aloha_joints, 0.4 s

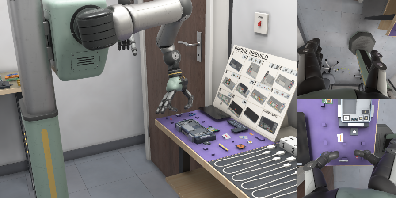R joints 98 -14 -127 80 -75 17 -4, 469 -15 41, -2 -37 -93, -100 -6 5, 34, tips 0 -27 129, 23 103 129, 0 25 131, -23 103 129. L joints 149 67 -137 133 -84 21 -122, 379 350 254, 0 0 -100, 0 -100 0, 126, tips 0 76 145, 23 -74 147, 0 -74 147, -23 -74 147. Torso joints 706. Base. Camera -225 -1324 632, 36 87 -34, 92 -40 -4
[2.597, 1.168, -2.384, 2.316, -1.458, 0.364, -2.127, 1.00, 0.000, 0.076, 0.145, 0.023, -0.074, 0.147, 0.000, -0.074, 0.147, -0.023, -0.074, 0.147, 1.714, -0.238, -2.225, 1.398, -1.303, 0.289, -0.077, 0.27, 0.000, -0.027, 0.129, 0.023, 0.103, 0.129, 0.000, 0.025, 0.131, -0.023, 0.103, 0.129, 0.706, 0.000, 0.000, 0.000]

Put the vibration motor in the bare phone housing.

[2.583, 1.167, -2.389, 2.318, -1.445, 0.349, -2.122, 1.00, 0.000, 0.076, 0.145, 0.023, -0.074, 0.147, 0.000, -0.074, 0.147, -0.023, -0.074, 0.147, 1.584, -0.400, -2.231, 1.092, -1.424, 0.279, -0.207, 0.27, 0.000, -0.027, 0.129, 0.023, 0.103, 0.130, 0.000, 0.025, 0.131, -0.023, 0.103, 0.129, 0.712, 0.000, 0.000, 0.000]
